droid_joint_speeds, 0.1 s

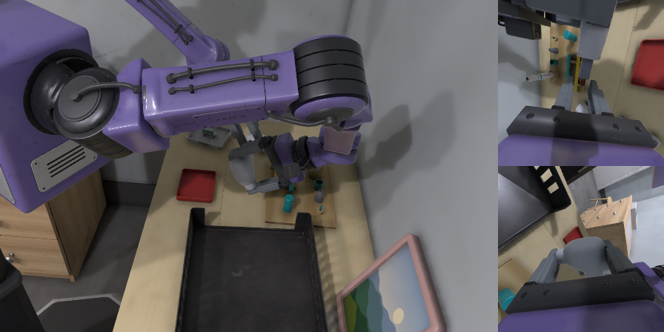R joints 127 55 7 98 19 -85 -15, 363 -286 888, -38 76 -52, -8 54 84, 82. L joints 111 -17 49 76 -32 -25 92, 456 -233 894, 9 -54 -84, -39 76 -52, 29. Torso joints 755. Base. Camera -225 -663 1517, 64 40 -66, 58 -81 7

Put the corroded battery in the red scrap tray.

[0.00, 0.00, 0.00, 0.00, 0.00, 0.00, 0.00, 0.24, 0.01, 0.00, 0.00, 0.02, 0.00, 0.01, 0.00, 0.99, 0.000, 0.000, 0.000, 0.00]
